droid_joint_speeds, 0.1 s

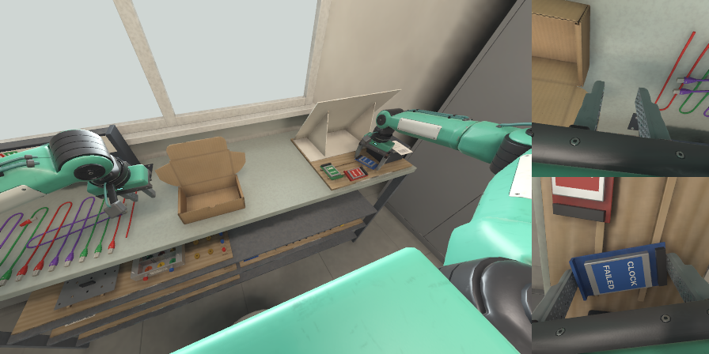R joints 100 73 -117 69 100 -74 66, 561 -683 828, 0 1 -100, 95 31 0, 98. L joints 91 49 -86 122 75 -87 70, 551 191 960, 34 -1 -94, 3 100 0, 35. Torso joints 562. Base. Head -20 45. Camera 131 -29 1356, 66 -24 -71, -34 -94 0

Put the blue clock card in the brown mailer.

[-0.01, -0.01, 0.00, -0.02, 0.01, 0.00, -0.02, 0.14, 0.00, 0.00, 0.00, 0.00, 0.00, 0.00, 0.00, 0.68, 0.000, 0.000, 0.000, 0.00, 0.00, 0.00]
